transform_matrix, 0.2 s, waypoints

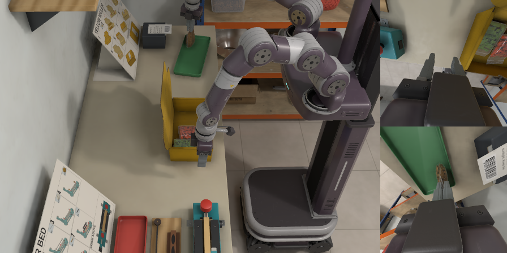R 491 -538 98, 6 -4 -100, 93 -36 7, 5. L 469 280 115, 7 0 -100, -2 -100 0, 42. Base. Camera 532 1272 1344, -2 -68 -73, -100 2 0
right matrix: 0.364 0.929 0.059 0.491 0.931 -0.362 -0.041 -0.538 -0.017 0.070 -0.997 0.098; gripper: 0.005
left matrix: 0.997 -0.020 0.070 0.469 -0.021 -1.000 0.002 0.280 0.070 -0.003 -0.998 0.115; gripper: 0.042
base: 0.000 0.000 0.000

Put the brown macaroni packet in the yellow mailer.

right matrix: 0.367 0.928 0.065 0.491 0.930 -0.365 -0.040 -0.538 -0.014 0.075 -0.997 0.113; gripper: 0.000
left matrix: 0.997 -0.020 0.070 0.469 -0.020 -1.000 -0.001 0.281 0.070 -0.001 -0.998 0.115
base: 0.000 0.001 0.000
